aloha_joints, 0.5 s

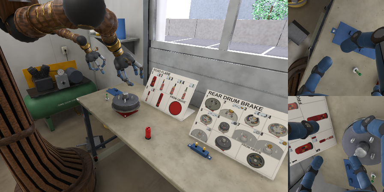R joints 84 100 -105 141 55 -69 -54, 546 -420 300, 43 -17 -88, -41 84 -36, 90, tips 0 -55 179, 54 0 179, 0 54 179, -55 0 179. L joints 51 84 -107 131 48 -74 -110, 612 143 221, 43 -7 -90, 85 -29 43, 30, tips 0 25 163, 146 0 157, 0 -25 163, -146 0 158. Torso joints 453. Base. Camera -39 -1125 653, 61 64 -47, 72 -69 0
[0.888, 1.472, -1.873, 2.282, 0.846, -1.293, -1.926, 0.15, 0.000, 0.025, 0.163, 0.146, 0.000, 0.157, 0.000, -0.025, 0.163, -0.146, 0.000, 0.158, 1.467, 1.740, -1.830, 2.458, 0.966, -1.209, -0.939, 0.46, 0.000, -0.055, 0.179, 0.054, 0.000, 0.179, 0.000, 0.054, 0.179, -0.055, 0.000, 0.179, 0.453, 0.000, 0.000, 0.000]

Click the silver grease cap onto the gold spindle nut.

done
